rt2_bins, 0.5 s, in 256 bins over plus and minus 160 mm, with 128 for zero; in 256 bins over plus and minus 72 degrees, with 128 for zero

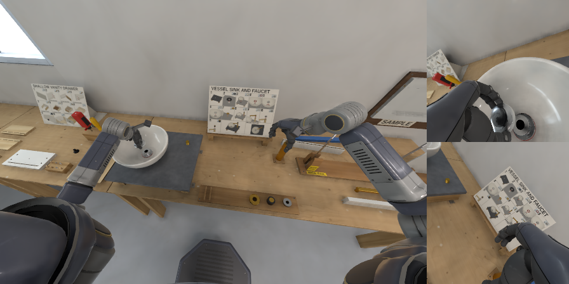R 518 -207 1103, 0 0 -100, 88 48 0, 70, tips 15 4 125, 23 89 126, 6 89 125, -10 40 66, -21 39 60. L 538 453 975, 0 0 -100, -83 -56 0, 46, tips 14 -16 124, 24 -77 125, 6 -77 125, -10 -43 56, -22 -42 51. Base. Camera 111 10 1540, 65 8 -76, 13 -99 0

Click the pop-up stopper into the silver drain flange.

0 128 128 128 128 128 128 70 128 128 128 128 128 128 128 128 128 128 128 128 128 128 128 127 119 96 128 128 128 172 128 128 128 128 128 128 128 128 128 128 128 128 128 128 128 128 128 128
